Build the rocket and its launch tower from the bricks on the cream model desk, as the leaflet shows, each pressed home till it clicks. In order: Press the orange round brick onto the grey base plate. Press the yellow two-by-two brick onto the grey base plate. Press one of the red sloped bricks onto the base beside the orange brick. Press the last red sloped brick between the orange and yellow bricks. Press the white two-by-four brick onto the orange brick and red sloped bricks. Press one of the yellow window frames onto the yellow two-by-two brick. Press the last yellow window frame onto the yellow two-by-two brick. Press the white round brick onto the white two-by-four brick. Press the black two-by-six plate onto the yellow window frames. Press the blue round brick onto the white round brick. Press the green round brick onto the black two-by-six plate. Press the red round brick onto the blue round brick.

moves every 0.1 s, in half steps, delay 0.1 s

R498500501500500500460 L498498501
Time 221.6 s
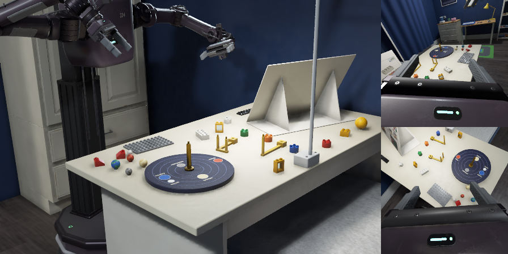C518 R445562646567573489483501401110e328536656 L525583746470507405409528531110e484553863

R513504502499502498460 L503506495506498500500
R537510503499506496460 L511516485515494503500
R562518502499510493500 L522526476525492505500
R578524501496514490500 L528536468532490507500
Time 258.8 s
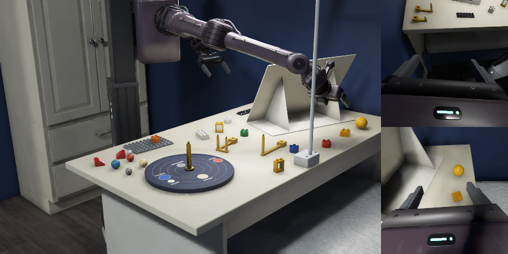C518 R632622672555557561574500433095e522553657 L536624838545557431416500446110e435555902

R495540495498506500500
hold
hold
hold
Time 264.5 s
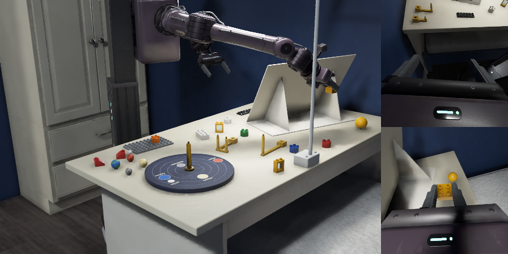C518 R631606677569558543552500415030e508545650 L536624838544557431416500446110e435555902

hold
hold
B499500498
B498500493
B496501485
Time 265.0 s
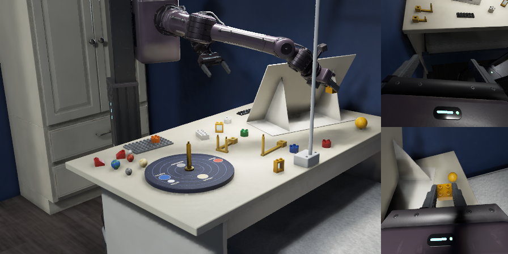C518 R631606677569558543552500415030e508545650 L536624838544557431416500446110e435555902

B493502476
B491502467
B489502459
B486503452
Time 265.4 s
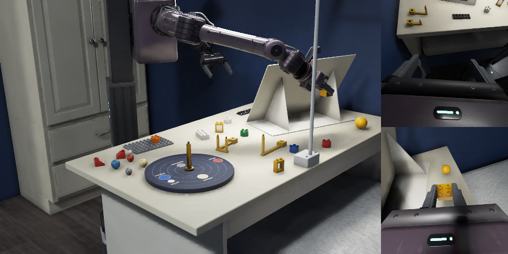C518 R621606664572558538546500411030e496545646 L538624832539557428412500452110e441555902

B484504445
B483504440
B482505434
B481505429
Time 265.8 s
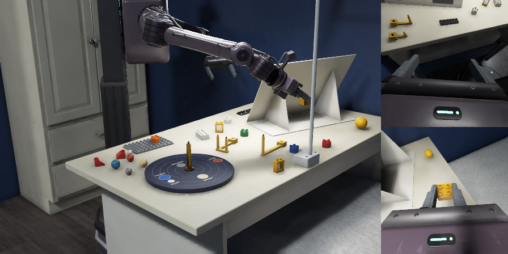C518 R594606637578558525531500405030e468545640 L540624816527557423406500467110e457555901

B480506426
B479506423
B478506421
B478506420
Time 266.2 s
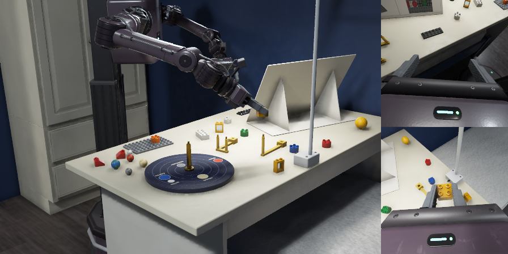C518 R545607604581558505506500400030e419545640 L538624791506557418400500493110e483555894

B478506420
B478506421
B479506423
B480505425
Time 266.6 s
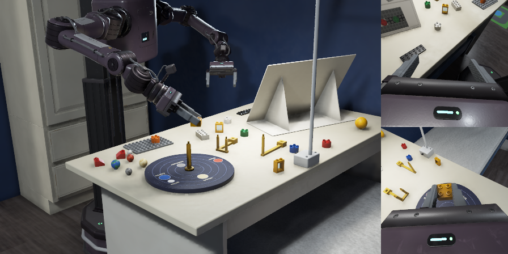C518 R498607588581558487484500401030e388545648 L532624772488557419401500514110e497555886

B481505429
B482505434
B483504439
B485504445
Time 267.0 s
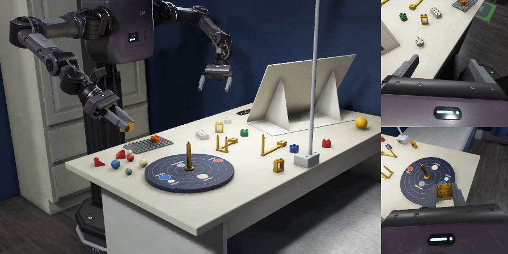C518 R448607582576558469463500407030e354545665 L521624754471558424407500536110e513555873

B486503452
B488503459
B491502467
B494502475
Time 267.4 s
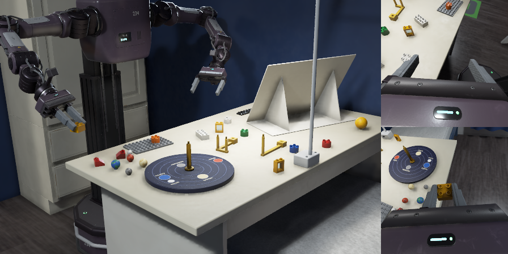C518 R413606584570558458449500414030e332545681 L512624743460557429413500550110e522555862

B496501484
B498500493
hold
hold
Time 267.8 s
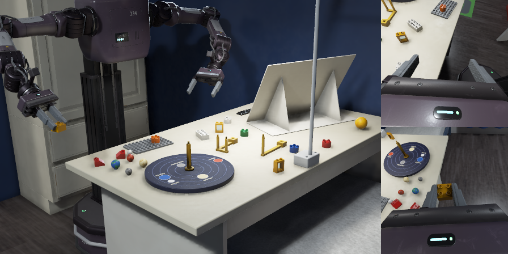C518 R401606586568558454444500417030e326545687 L508624739456557431416500554110e525555857

hold
hold
R521512508500510500500
R544532516500522500500
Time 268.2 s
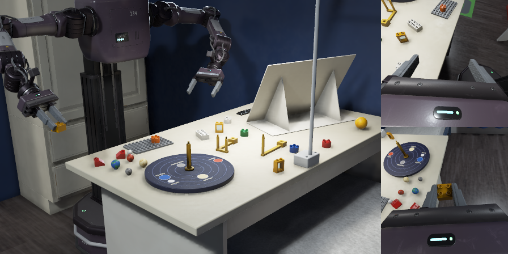C518 R401606586568558455444500417030e326545687 L508624739456557431416500554110e524555857

R564546529500530500500
R572548539500532500500
R574548552498528499500
R569544563498524499500
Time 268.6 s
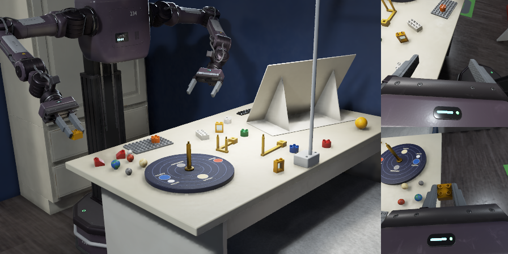C518 R414616591557558442429500430030e328547685 L508624739456557431416500554110e524555857

R563538573498518499500
R557532581498512499500
R552528590497506498500
R548524592497502498500
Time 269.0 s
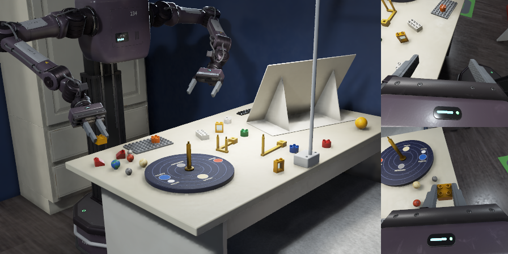C518 R428625607549557434419501441030e332550682 L508624739456557431416500554110e524555857

R543522596498502499500
R542520598
R538520600
R535522602500498500500e529530485
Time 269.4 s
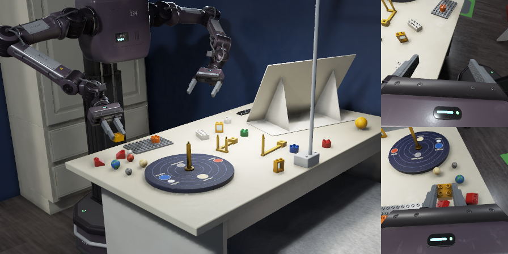C518 R439630628548556432418500442030e335555679 L508624740456557431416500554110e524555857

R529522604e531530484
R527520600502496501500
R521526587
R515528566502498501500
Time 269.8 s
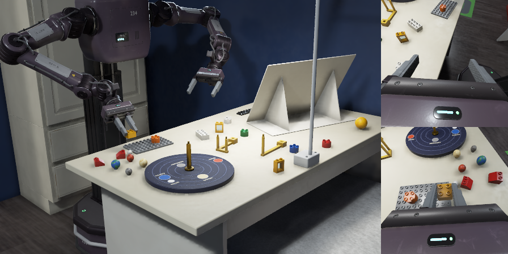C518 R446635650549556433419500441030e341562677 L508624740456557431416500554110e524555857

R506516535
R501504510
hold
hold
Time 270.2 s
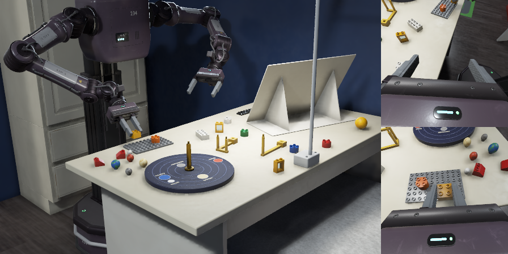C518 R448639659549557434420500440030e346567675 L508624740456557431416500554110e524555857

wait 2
R500500500
hold
R500500500
hold
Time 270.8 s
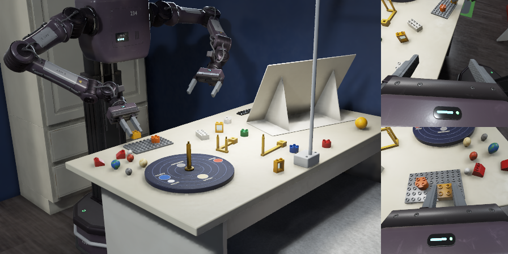C518 R448639659549557434420500440030e346567675 L508624740456557431416500554110e524555857

hold
hold
R506500487
R517502473
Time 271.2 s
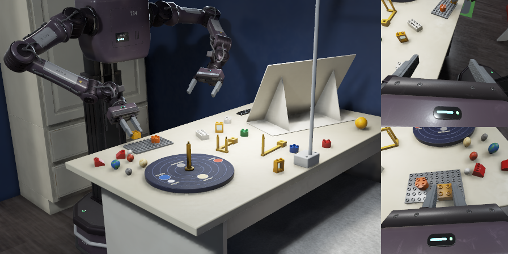C518 R448640659549557434420500440030e346567675 L508624740456557431416500554110e524555857

R521504471
R517506473
R512510481
R508512488
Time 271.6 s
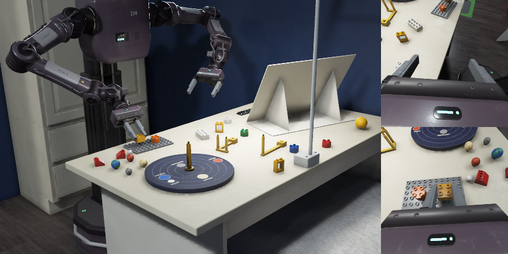C518 R453641652549557434420500440030e348568674 L508624740456557431416500554110e524555857

R502510497
R498508499
R499508502
R499508502
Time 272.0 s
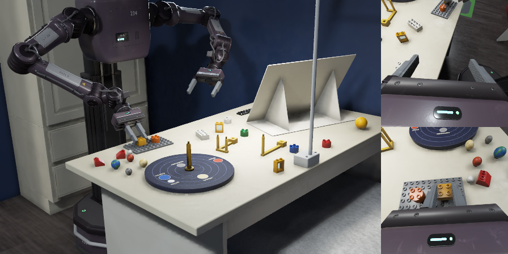C518 R453643651549557434420500440030e349569674 L508624740456557431416500554110e524555857

R496512502
R495518504
R494524506
R493526507
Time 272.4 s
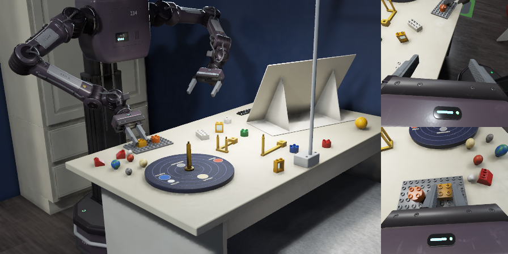C518 R453645651550556434420501440030e350570674 L508624740456557431416500554110e524555857

hold
hold
R495512504
R496502502
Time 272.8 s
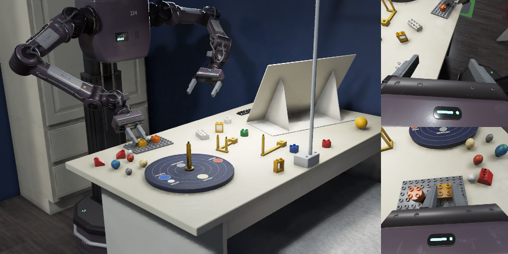C518 R453645651550556433420501441030e350571674 L508624740456557431416500554110e524555857

R497500501
hold
hold
hold
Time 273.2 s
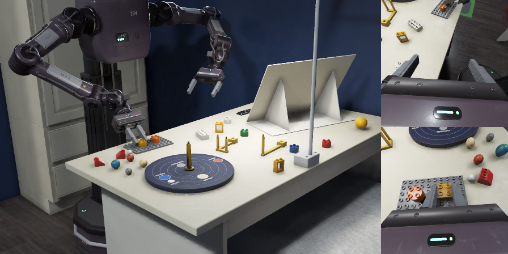C518 R453645651549557434420501440030e350570674 L508624740456557431416500554110e524555857

hold
hold
R496500502
hold
hold
hold
R499500502500500500514
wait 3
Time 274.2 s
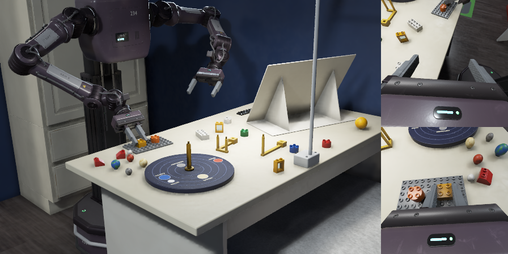C518 R453645651549557434420501440030e350570674 L508624740456557431416500554110e524555857

hold
R497500501
hold
hold
hold
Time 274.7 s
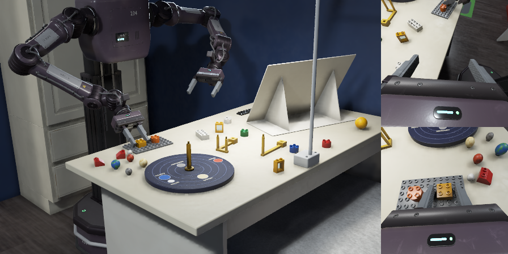C518 R453645651549557434420501440044e349570674 L508624740456557431416500554110e524555857

R499480502500500500507
R500460500500498500500
R502444494500492500500
R506434490500484500500
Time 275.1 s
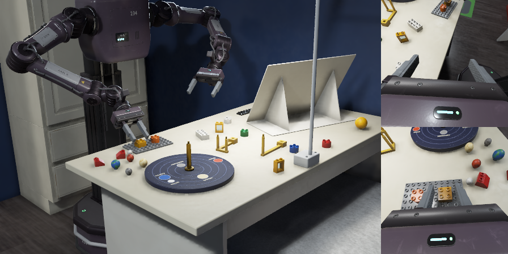C518 R453640651550557435421500439044e348568675 L508624740456557431416500554110e524555857

R510438485498474499500
R511448479498466499500
R505462477498464499500
R497476475499464497500
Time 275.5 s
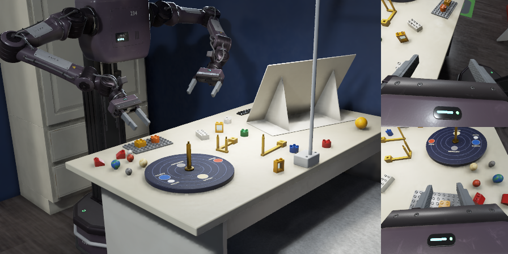C518 R456627647563556446435500424051e340559676 L508624740456557431416500554110e524555857

R491486473499464497500
R484492473500464500500
R478498472500462500500
R473504471500462500500
